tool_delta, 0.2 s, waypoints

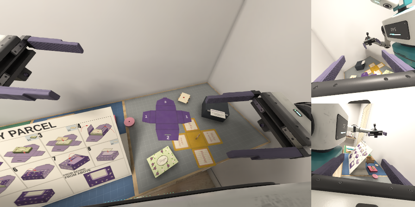R 158 215 132, -100 7 -3, -4 -9 99, 128. L -207 122 216, 100 7 -4, -6 28 -96, 128. Base. Camera 1365, 0 75 67, 100 0 0

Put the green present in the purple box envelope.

R500499499500500500500 L500500500501500500500 B503500489
